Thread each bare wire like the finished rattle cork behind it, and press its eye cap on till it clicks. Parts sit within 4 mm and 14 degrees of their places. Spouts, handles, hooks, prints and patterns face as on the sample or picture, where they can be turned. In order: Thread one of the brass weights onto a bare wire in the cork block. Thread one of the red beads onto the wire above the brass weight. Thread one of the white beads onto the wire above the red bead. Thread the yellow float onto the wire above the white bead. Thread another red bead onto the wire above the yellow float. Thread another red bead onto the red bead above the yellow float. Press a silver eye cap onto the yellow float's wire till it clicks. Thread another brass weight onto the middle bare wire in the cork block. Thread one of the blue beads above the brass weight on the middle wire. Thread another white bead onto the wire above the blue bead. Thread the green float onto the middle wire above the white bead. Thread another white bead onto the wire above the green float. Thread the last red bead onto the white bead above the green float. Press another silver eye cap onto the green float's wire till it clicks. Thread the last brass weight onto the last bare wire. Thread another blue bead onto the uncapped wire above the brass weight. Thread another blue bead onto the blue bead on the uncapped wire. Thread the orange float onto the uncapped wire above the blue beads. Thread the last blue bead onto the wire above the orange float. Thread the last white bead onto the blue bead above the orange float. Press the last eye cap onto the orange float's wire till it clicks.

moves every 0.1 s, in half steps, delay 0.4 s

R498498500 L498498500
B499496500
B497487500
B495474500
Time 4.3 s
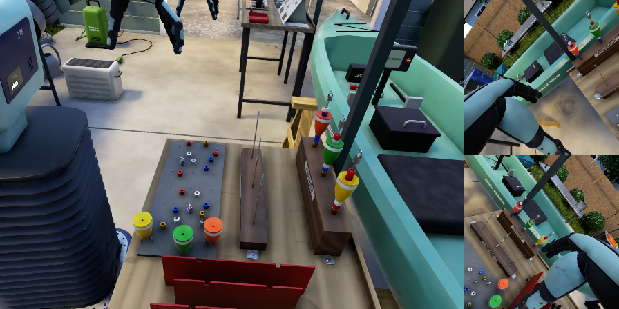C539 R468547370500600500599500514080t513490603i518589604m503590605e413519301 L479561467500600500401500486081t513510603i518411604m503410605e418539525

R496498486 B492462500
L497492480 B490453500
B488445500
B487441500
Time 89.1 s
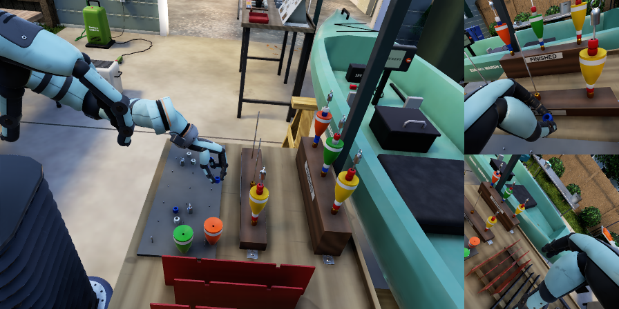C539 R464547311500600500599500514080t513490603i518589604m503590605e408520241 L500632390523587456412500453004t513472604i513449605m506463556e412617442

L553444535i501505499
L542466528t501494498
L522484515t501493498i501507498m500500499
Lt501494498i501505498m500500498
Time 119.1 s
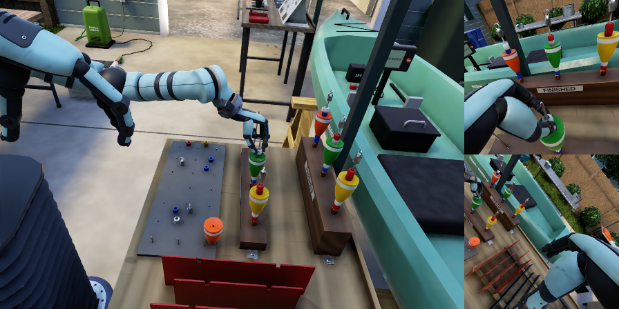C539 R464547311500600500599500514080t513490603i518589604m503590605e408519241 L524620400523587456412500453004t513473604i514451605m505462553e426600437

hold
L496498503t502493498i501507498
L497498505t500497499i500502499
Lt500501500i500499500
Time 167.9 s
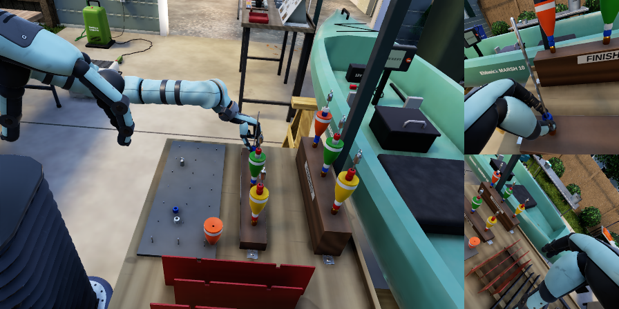C539 R464547311500600500599500514080t513490603i518589604m503590605e408519241 L525642432523587456412500453004t513472604i513447605m505463553e419606445

L483486506t500516500i500486500m500500505
L467482497t500519500i500482500m500501506
L455480480t500519500i500482500m500500505
L447480453i500489500m500500504
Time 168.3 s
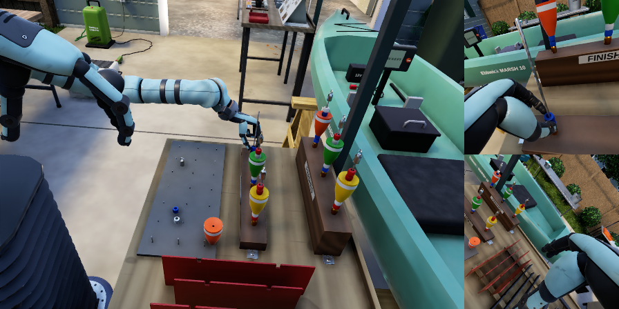C539 R464547311500600500599500514080t513490603i518589604m503590605e408519241 L524641433523587456412500453008t513474604i513444605m505463553e419606446

L443480429i500496500e470528502
L447482413e480528491
L454486404m500500501
L462488400
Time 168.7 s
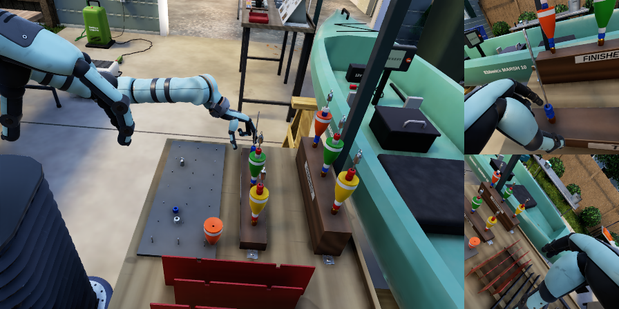C539 R463547311500600500599500514080t513490603i518589604m503590605e408519241 L517638430524587457412501453040t513495605i513423605m505464560e413610450

L466488400
L470488401
L472490401
L474490401
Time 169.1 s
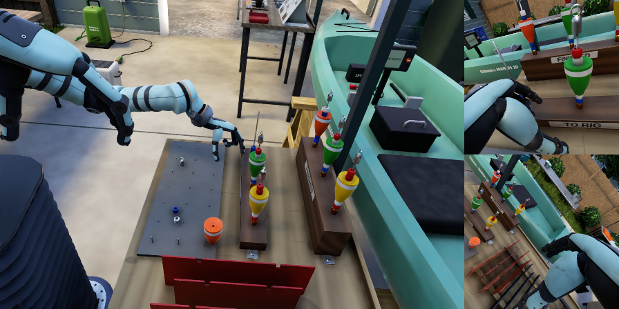C539 R463547311500600500599500514080t513490603i518589604m503590605e408520241 L506635411524587457412501453045t513500605i513421605m505464562e408617448

L476492400e514506441
L480494404e517500447
L483498411498500500500e523488462
L488504431e526480482
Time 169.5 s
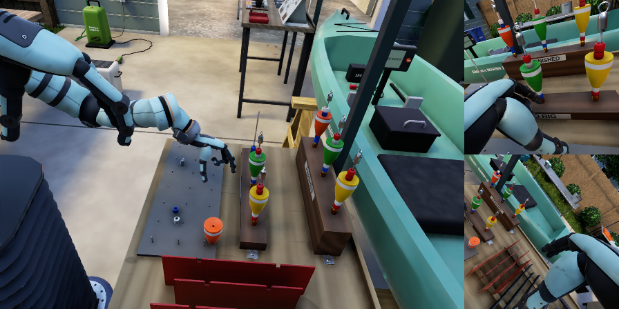C539 R464547311500600500599500514080t513490603i518589604m503590605e408520241 L500633389524587457412501453045t513500605i513421605m505464562e409622437

L492506455e521480495
L495504479
hold
hold
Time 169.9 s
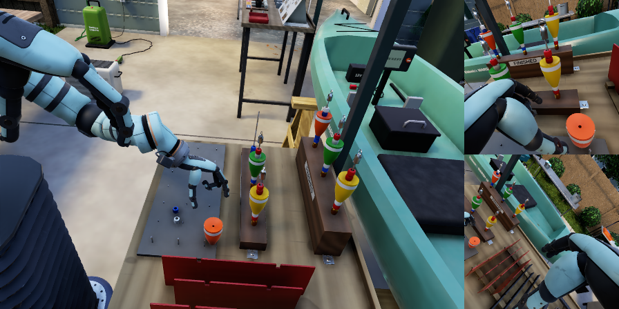C539 R463547310500600500599500514080t513490603i518589604m503590605e408519241 L496633368524587456412500453045t513500605i513421605m505464562e413622425

hold
hold
hold
L499498504
hold
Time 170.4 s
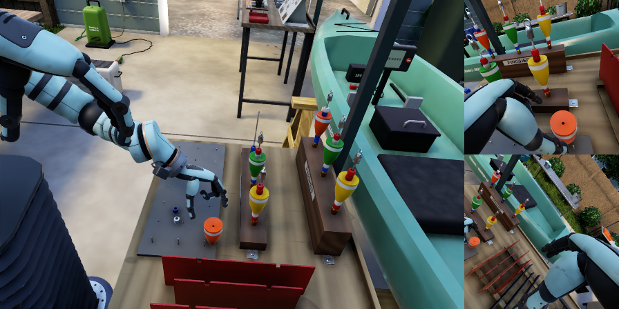C539 R463547311500600500599500514080t513490603i518589604m503590605e408519241 L495634363524587456412500453045t513500605i513421605m505464562e416619424

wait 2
L505514489t500496500i500505500
L511530476e513488492
L511532478t500496500i500505500e518480499
L507528489t500496500i500505500e512488500
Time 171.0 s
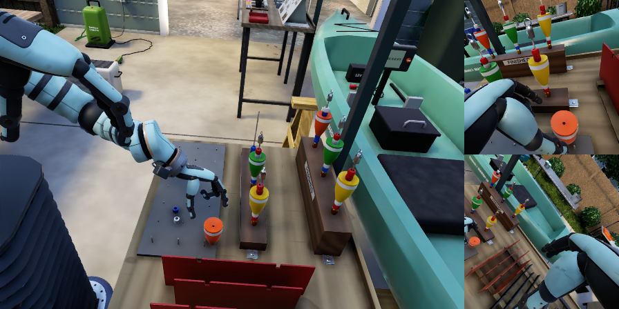C539 R464547311500600500599500514080t513490603i518589604m503590605e408519241 L496634364524587456412500453045t513500605i513421605m505464562e415619425

L501518496i500505500
L500510498t500497500i500505500
Lt500497500i500505500
Lt500497500i500505500
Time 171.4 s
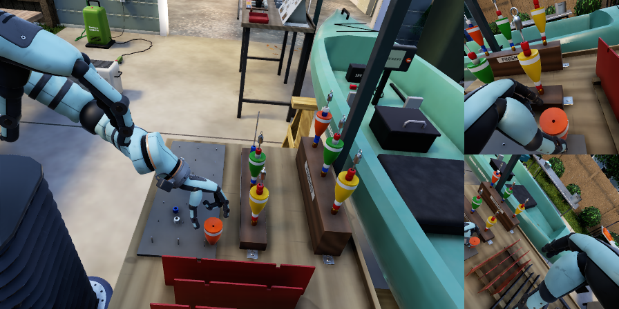C539 R464547310500600500599500514080t513490603i518589604m503590605e408519241 L498640360524587456412500453039t513497605i513426605m505464562e418617423

Lt500496500i500505500
Lt500496500i500505500
Lt500496500i500505500
Lt500496500i500505500
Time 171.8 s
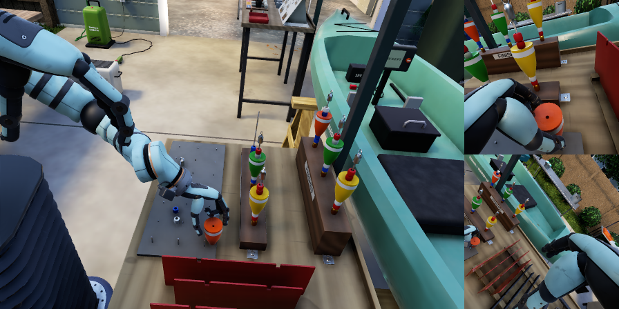C539 R463547311500600500599500514080t513490603i518589604m503590605e408519241 L498644359524587456412500453033t513493605i513432605m505464562e418617423

Lt500496500i500505500
Lt500498500i500503500
L498496502t500493499i501506498m500500498
L498490502t500489498i501510497m500500497
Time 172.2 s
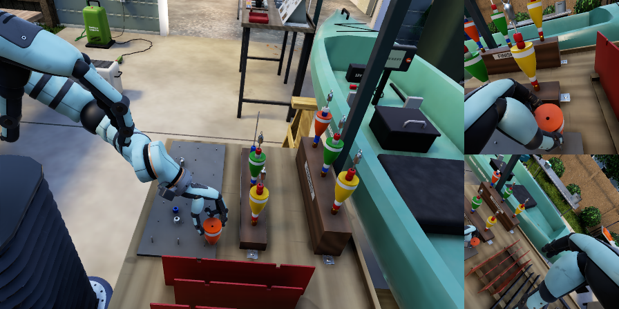C539 R464547311500600500599500514080t513490603i518589604m503590605e408520241 L498644359524587456412500453026t513489605i513438605m505464562e418617423

L498480502
L498466500t501488499i501511498m500500497
L499452504m500500497
L503440518
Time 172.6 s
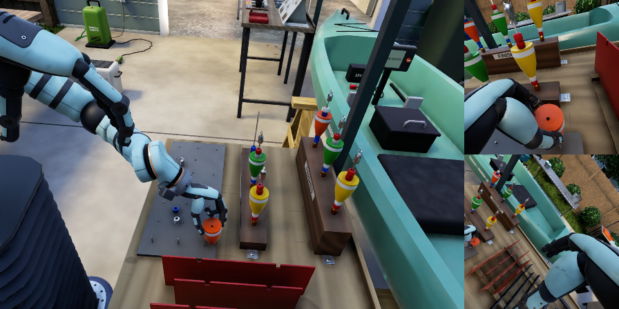C539 R464547311500600500599500514080t513490603i518589604m503590605e408520241 L498643359524587456412500453024t513488605i513440606m505464562e418617423

L507432535m500500497e515476522
L514432557
L521436576
L522440584m500500498
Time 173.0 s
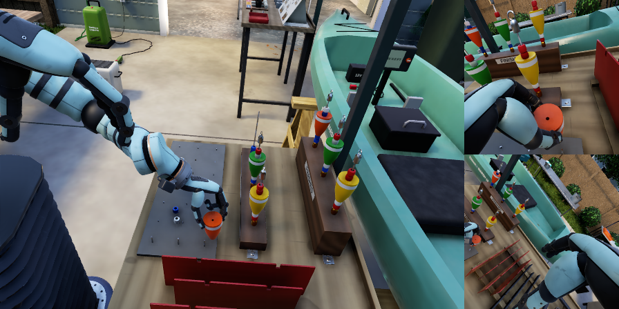C539 R464547311500600500599500514080t513490603i518589604m503590605e408520241 L498637359524587456412500453023t513487605i513440605m505463558e419616423

L522444586
L525448589
L525452591m500499499e503464550
L525454591e503464548
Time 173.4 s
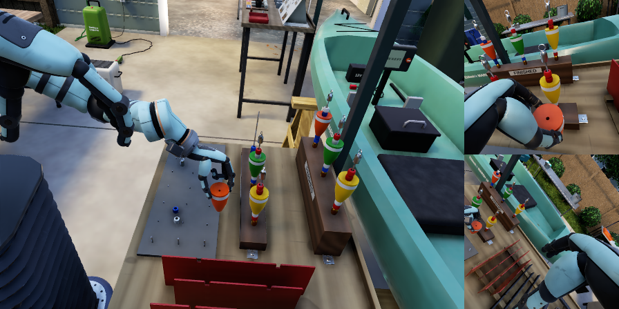C539 R464547311500600500599500514080t513490603i518589604m503590605e408519241 L502623371524587456412500453023t513487605i513440605m505463555e422611430

L525454591e502466542
L525458591
L525458591
L525460591
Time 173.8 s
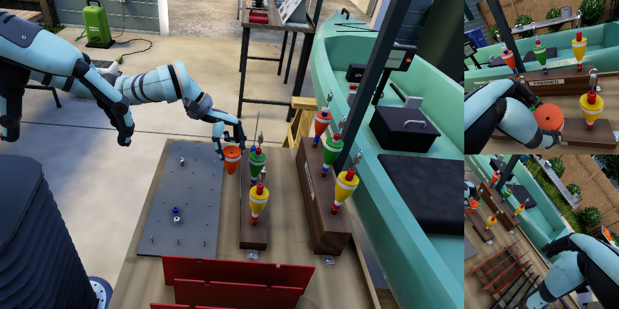C539 R464547311500600500599500514080t513490603i518589604m503590605e408519241 L508612390523587456412500453023t513487605i513440605m505463554e422604441

L525460591
L523464592
L522466586
L518474570
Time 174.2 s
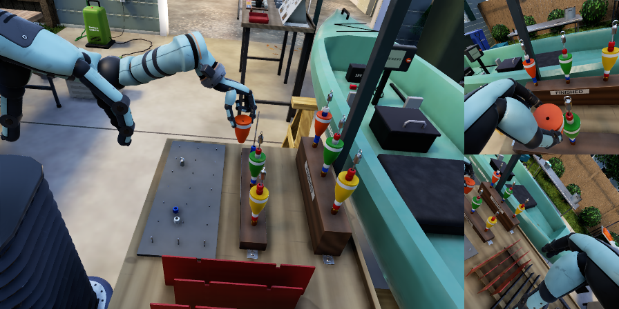C539 R464547311500600500599500514080t513490603i518589604m503590605e408520241 L514603410523587456412500453023t513487605i513440605m505462553e422597450

L514480553
L506488527
hold
hold
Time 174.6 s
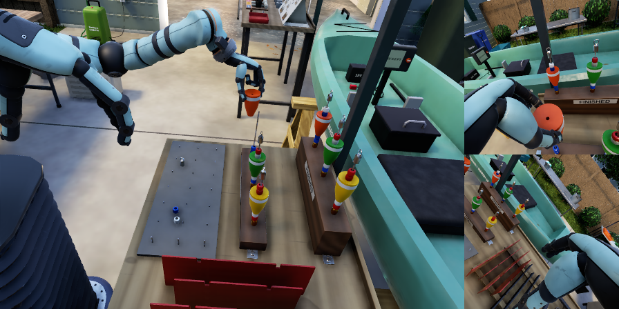C539 R463547311500600500599500514080t513490603i518589604m503590605e408520241 L520595430523586455412499453023t513487605i513440605m505462553e423589455

hold
hold
L498498500
L507500489498500502500
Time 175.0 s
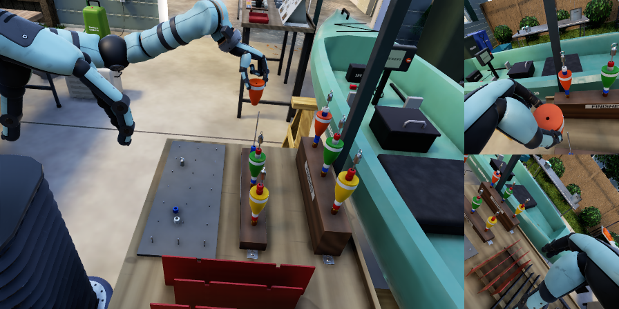C539 R464547311500600500599500514080t513490603i518589604m503590605e408520241 L522593438523586455412500453023t513487605i513440605m505462553e423586456

L520500469495500507500
L520502467495500507500
L508504483499500504500
L499506496
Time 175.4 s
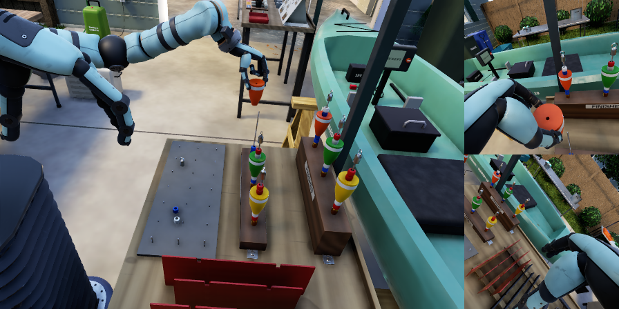C539 R463547311500600500599500514080t513490603i518589604m503590605e408520241 L522593437523586456412499453023t513487605i513440605m505462553e423586456

L496510501
L496520503
L496530501
L498542498
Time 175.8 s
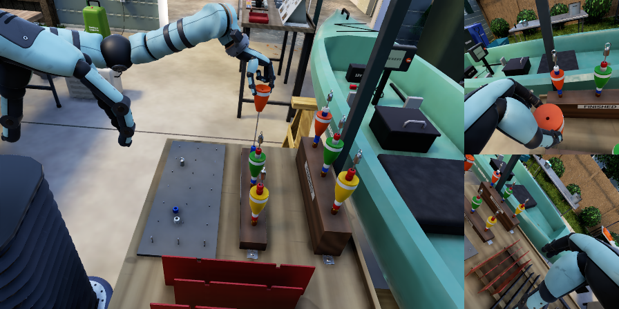C539 R464547311500600500599500514080t513490603i518589604m503590605e408520241 L526595432519586453412494453023t513487605i513440605m505462553e427584451

L498560500
L498572500
L496578501
L496572501
